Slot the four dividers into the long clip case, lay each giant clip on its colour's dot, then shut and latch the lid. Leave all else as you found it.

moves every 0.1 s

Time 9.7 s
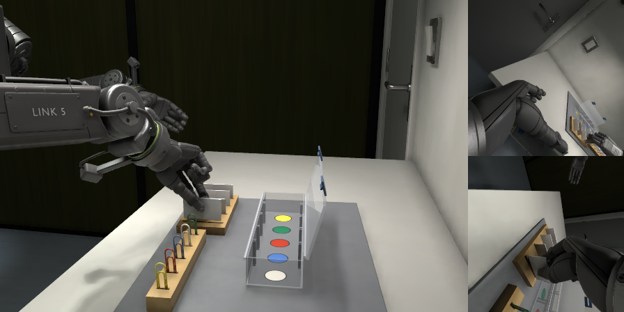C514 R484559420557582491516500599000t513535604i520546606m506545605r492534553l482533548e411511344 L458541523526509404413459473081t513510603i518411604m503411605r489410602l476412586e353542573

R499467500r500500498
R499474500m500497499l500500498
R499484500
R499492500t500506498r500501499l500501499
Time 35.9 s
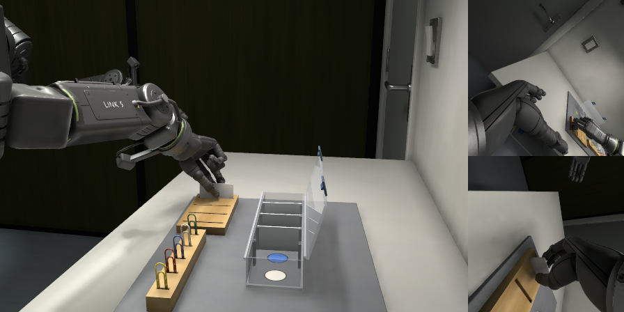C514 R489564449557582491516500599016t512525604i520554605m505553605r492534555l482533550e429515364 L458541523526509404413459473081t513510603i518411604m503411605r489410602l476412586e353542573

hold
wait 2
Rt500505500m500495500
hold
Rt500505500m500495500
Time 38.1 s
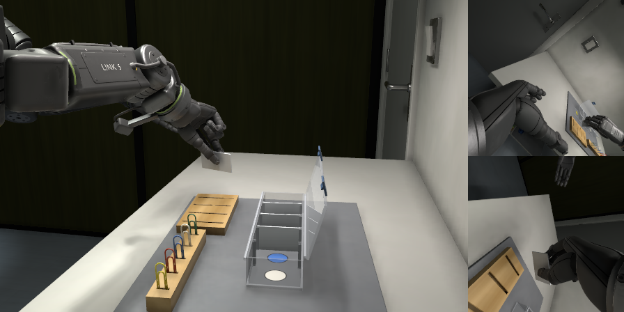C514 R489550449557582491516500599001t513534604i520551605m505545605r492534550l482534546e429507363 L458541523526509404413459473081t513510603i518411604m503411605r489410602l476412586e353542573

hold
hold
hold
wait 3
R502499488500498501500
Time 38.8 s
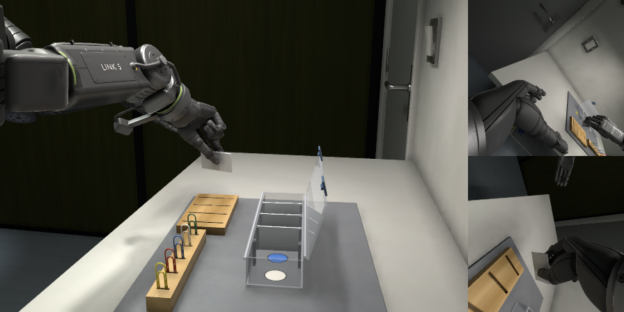C514 R489550449557582491516500599001t513534604i520551605m505545605r492534550l482534546e429507363 L458541523526509404413459473081t513510603i518411604m503411605r489410602l476412586e353542573

R506499477499497501500
R512499460498494502500
R516499448498492503500
R519499438498490504500
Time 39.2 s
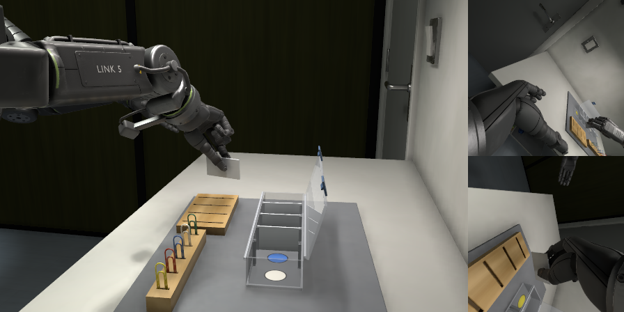C514 R493550436555583493509502600001t513534604i520551605m505545605r492534550l482534546e426505358 L458541523526509404413459473081t513510603i518411604m503411605r489410602l476412586e353542573

R520499433498489504500
R521498432498489504500t499502499m500498499
R521499431497489504500t499503499i500499500
R521499431497488504500t499504499l500500499e495505495
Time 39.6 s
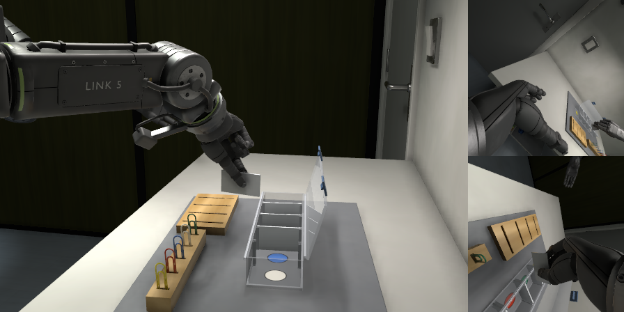C514 R500550414551586497497505600001t513534604i520550605m505545605r492534550l482534546e420506352 L458541523526509404413459473081t513510603i518411604m503411605r489410602l476412586e353542573

R521499432497488504500t499505499i500498500m500497499r500501499e498502499
R519499436498489503500t499505498i500498499r500501498l500501499
R517499443498491503500t500505498i500497499l500501499
R515502455498493502500t500506498m500495498r500501498l500501498
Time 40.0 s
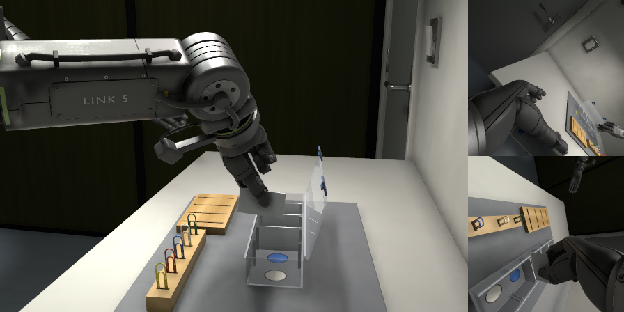C514 R507550394548588501485507599000t513535604i520549604m505545605r492535549l482535544e420508352 L458541523526509404413459473081t513510603i518411604m503411605r489410602l476412586e353542573

R512505468498495502500
R509508482m500496498
R506508491499498500500t499505498
R503506497t499504499i499499500m500498499l500500501
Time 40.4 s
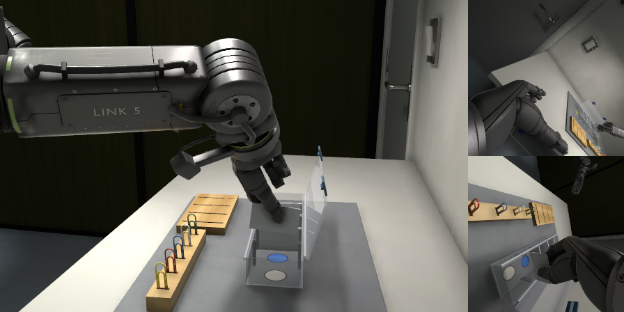C514 R510552388547588502481507598000t513535604i520549605m505544605r492536547l482535543e423509355 L458541523526509404413459473081t513510603i518411604m503411605r489410602l476412586e353542573

R501504499r500500501
Rl500499501
Rm500497499
hold
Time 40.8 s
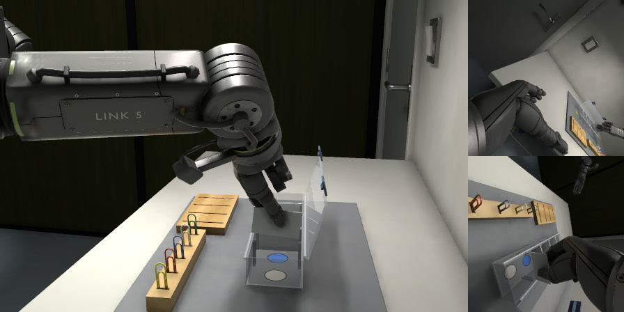C514 R510553388547588502481508598000t513535604i519550605m505545605r492536548l482534544e424509356 L458541523526509404413459473081t513510603i518411604m503411605r489410602l476412586e353542573

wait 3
R499499500
hold
hold
R499500501500502500500
R500501502500503500500
R500503501500503500500
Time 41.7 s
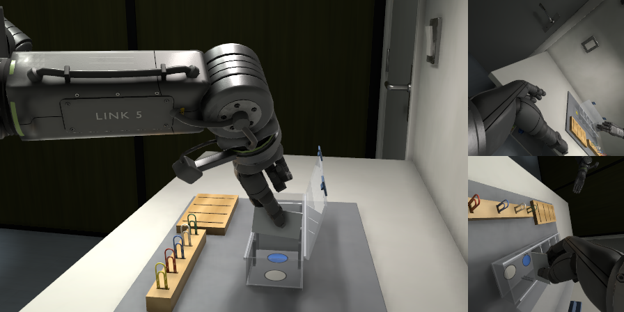C514 R510553388547588501482508598000t513534604i519550605m506544605r492536548l482534544e423509356 L458541523526509404413459473081t513510603i518411604m503411605r489410602l476412586e353542573

R501504500
R502506500
R502507500500501499500
R500506500499500495500
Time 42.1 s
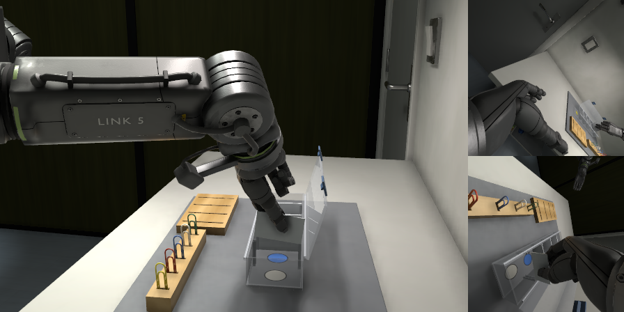C514 R511555388547588501484508598000t513535604i519550605m506544605r492536548l482534544e424510356 L458541523526509404413459473081t513510603i518411604m503411605r489410602l476412586e353542573

R498505500499500491500
R497505499499500492500
R498504499t499506498i500497499m499496498
Rt500507498
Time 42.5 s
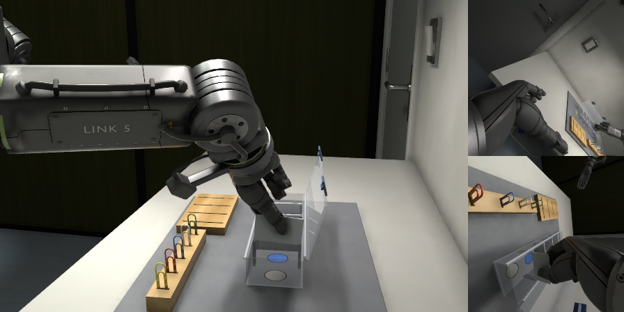C514 R511556388554584500485510598000t512535604i519549605m505544605r492536548l482534544e421512353 L458541523526509404413460473081t513510603i518411604m503411605r489410602l476412586e353542573

Rt500507497r499500499l500501499
hold
hold
R500502500500501499500r500500499
R500503501499502499500
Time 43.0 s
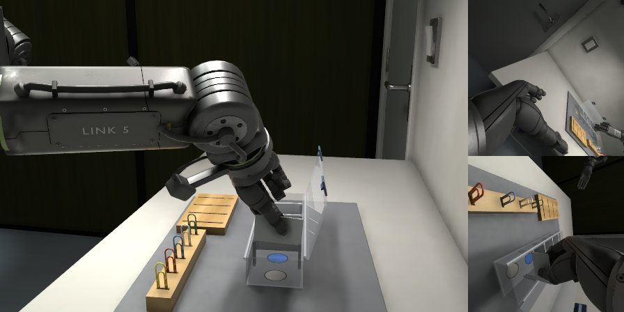C514 R511556388554584500485510598000t512535604i519548604m505544605r491536547l481535543e421512353 L458541523526509404413459473081t513510603i518411604m503411605r489410602l476412586e353542574

R499506501499502497500
R499508501499501495500
R499508501
hold
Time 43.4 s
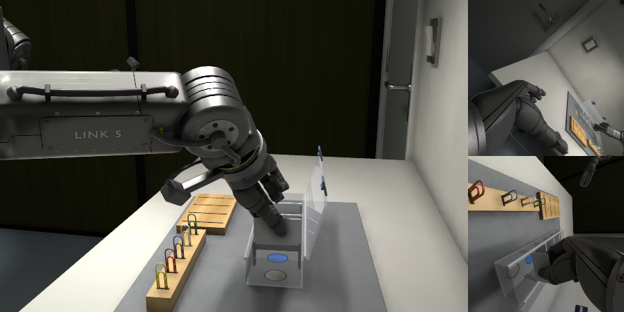C514 R510557388558582498487512598000t512534604i519548604m505544604r491536547l481535543e419513352 L458541523526509404413460473081t513510603i518411604m503411605r489410602l476412586e353542574

hold
hold
hold
R500505500t500511497i500497499m500495498
R500508500500500501500t502521491i499492497m499490495r500500501l501500501
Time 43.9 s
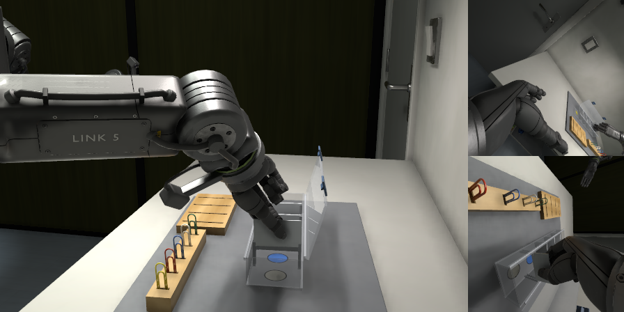C514 R510558388558581498487512598000t512534604i519548604m505544604r491536547l481535543e419513351 L458541523526509404413460473081t513510603i518411604m503411605r489410602l476412586e353542574

R500514500t504532482i498486494m499485491
R499520500t505532481m500484490l501500500e502505503
R499528500i497487494r500500499l500500499
R499533500m500486491
